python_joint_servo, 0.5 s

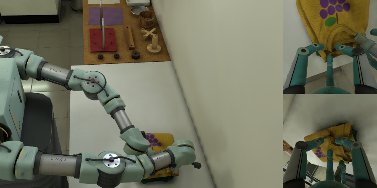R joints 81 14 -94 33 -87 82 -40, 680 -103 895, 4 45 -89, -87 -43 -26, 35, tips 0 -26 147, 22 13 147, -22 13 147. L joints 89 -20 -115 50 -123 95 61, 570 -109 888, 26 25 -93, 91 25 32, 35, tips 0 25 147, 22 -13 146, -22 -13 147. Torso joints 392. Base. Camera 369 -772 1995, 16 69 -71, 98 -16 6
right.servo_j([1.420, 0.238, -1.645, 0.584, -1.519, 1.429, -0.697])
right.gripper.move(0.035)
right.move_thumb(0.000, -0.026, 0.147)
right.move_index(0.022, 0.013, 0.147)
right.move_middle(-0.022, 0.013, 0.147)
left.servo_j([1.552, -0.347, -2.010, 0.869, -2.143, 1.652, 1.067])
left.gripper.move(0.035)
left.move_thumb(0.000, 0.025, 0.147)
left.move_index(0.022, -0.013, 0.146)
left.move_middle(-0.022, -0.013, 0.147)
torso.move(0.392)
base.move(0.000, 0.000, 0.000)

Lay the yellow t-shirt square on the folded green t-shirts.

right.servo_j([1.406, 0.227, -1.643, 0.557, -1.516, 1.424, -0.714])
left.servo_j([1.532, -0.350, -2.017, 0.859, -2.150, 1.638, 1.075])
left.move_middle(-0.023, -0.013, 0.147)
